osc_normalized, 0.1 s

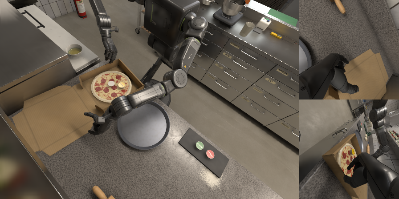R 408 -95 84, 48 4 -88, -7 100 0, 10, tips 15 29 124, 15 64 125, 6 44 75, -10 40 66, -21 39 60. L 735 203 96, 43 -81 -40, -35 -56 76, 54, tips 15 0 124, 15 -94 125, 6 -44 74, -10 -40 66, -21 -39 60. Base. Camera 756 532 765, -43 -30 -85, -71 69 12

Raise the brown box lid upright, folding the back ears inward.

[0.000, 0.002, -0.027, 0.000, 0.000, 0.000, 0.79, 0.000, 0.000, 0.000, 0.000, 0.000, 0.000, 0.000, 0.000, 0.000, 0.000, 0.000, 0.000, 0.000, 0.000, 0.000, 0.000, 0.000, 0.000, 0.000, 0.000, 0.000, -0.13, 0.000, 0.000, 0.000, 0.000, 0.000, 0.000, 0.000, 0.000, 0.000, 0.000, 0.000, 0.000, 0.000, 0.000, 0.000, 0.000, 0.000, 0.000]
